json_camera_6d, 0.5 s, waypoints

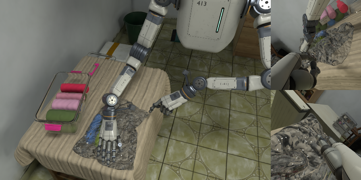R -103 260 1091, -1 77 63, -2 63 -77, 29, tips 55 104 74, 27 143 96, 4 153 102, -18 145 97, -40 123 85. L 133 104 1083, -17 72 67, 96 -3 28, 0, tips 32 -78 94, 29 -110 121, 5 -40 64, -10 -38 58, -22 -38 55. Camera 1458, -2 -69 -72
{"right": {"position": [-0.103, 0.260, 1.091], "rotation": [1.000, 0.019, -0.015, -0.024, 0.634, -0.773], "gripper": 0.029, "thumb": [0.055, 0.104, 0.074], "index": [0.027, 0.143, 0.096], "middle": [0.004, 0.153, 0.102], "ring": [-0.018, 0.145, 0.097], "little": [-0.040, 0.123, 0.085]}, "left": {"position": [0.133, 0.104, 1.083], "rotation": [-0.225, -0.693, 0.685, 0.959, -0.032, 0.282], "gripper": 0.000, "thumb": [0.032, -0.078, 0.094], "index": [0.029, -0.110, 0.121], "middle": [0.005, -0.040, 0.064], "ring": [-0.010, -0.038, 0.058], "little": [-0.022, -0.038, 0.055]}}

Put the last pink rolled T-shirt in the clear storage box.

{"right": {"position": [-0.103, 0.261, 1.094], "rotation": [1.000, 0.020, -0.021, -0.029, 0.647, -0.762], "gripper": 0.027, "thumb": [0.056, 0.104, 0.074], "index": [0.027, 0.143, 0.097], "middle": [0.002, 0.149, 0.106], "ring": [-0.018, 0.145, 0.098], "little": [-0.040, 0.123, 0.085]}, "left": {"position": [0.097, 0.129, 1.139], "rotation": [-0.179, -0.704, 0.687, 0.972, -0.017, 0.235], "gripper": 0.000, "thumb": [0.033, -0.078, 0.095], "index": [0.029, -0.110, 0.121], "middle": [0.005, -0.040, 0.064], "ring": [-0.010, -0.037, 0.059], "little": [-0.022, -0.037, 0.055]}}
